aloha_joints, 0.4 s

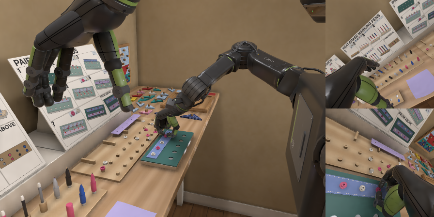R joints 111 50 -117 121 -122 76 -83, 480 -222 22, 0 0 -100, 94 -35 0, 2, tips 18 34 107, 19 57 108, 7 44 66, -10 42 59, -22 41 53. L joints -4 133 34 103 119 -70 34, 424 285 327, 0 0 -100, -100 0 0, 96, tips 15 12 123, 21 -106 124, 4 -106 125, -13 -107 122, -28 -104 102. Torso joints 330. Base. Camera 214 566 435, 31 -89 -34, -94 -33 0
[-0.065, 2.329, 0.585, 1.790, 2.080, -1.217, 0.599, 1.00, 0.015, 0.012, 0.123, 0.021, -0.106, 0.124, 0.004, -0.106, 0.125, -0.013, -0.107, 0.122, -0.028, -0.104, 0.102, 1.931, 0.873, -2.042, 2.106, -2.131, 1.325, -1.440, 0.02, 0.018, 0.034, 0.107, 0.019, 0.057, 0.108, 0.007, 0.044, 0.066, -0.010, 0.042, 0.059, -0.022, 0.041, 0.053, 0.330, 0.000, 0.000, 0.000]

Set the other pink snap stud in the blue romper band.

[-0.065, 2.329, 0.585, 1.790, 2.080, -1.217, 0.599, 1.00, 0.015, 0.012, 0.123, 0.021, -0.106, 0.124, 0.004, -0.106, 0.125, -0.013, -0.107, 0.122, -0.028, -0.104, 0.102, 1.932, 0.878, -2.043, 2.107, -2.132, 1.324, -1.443, 0.00, 0.018, 0.037, 0.105, 0.019, 0.053, 0.107, 0.007, 0.044, 0.066, -0.011, 0.041, 0.059, -0.021, 0.040, 0.054, 0.330, 0.000, 0.000, 0.000]
